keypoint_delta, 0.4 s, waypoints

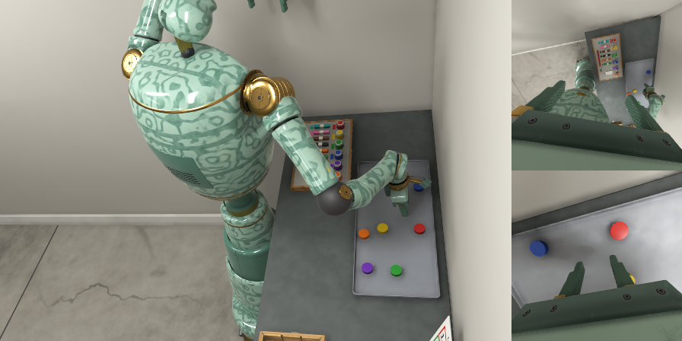R 187 1329 989, 14 99 -1, -18 1 -98, 47. L -138 752 1385, 0 100 0, 84 0 -54, 110. Base. Camera 1390, -17 72 68, 97 23 0

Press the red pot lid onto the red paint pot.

R531517442505500498505499498 L500500500 B500500500
